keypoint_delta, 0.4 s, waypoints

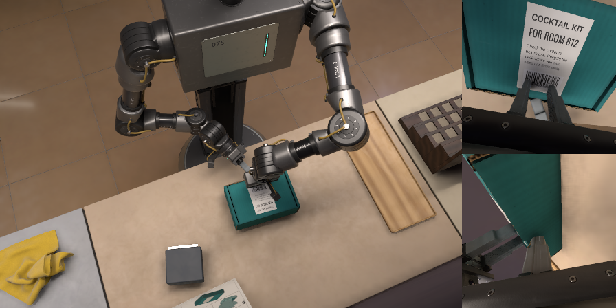R 89 1337 494, 69 41 -60, -13 88 45, 0. L 107 1310 450, -3 100 9, -96 0 -27, 28. Base. Camera 2251, 1 92 40, 100 -1 0

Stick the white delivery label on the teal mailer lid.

R501500499500496498499504502 L498502510500500501500500501 B500500500
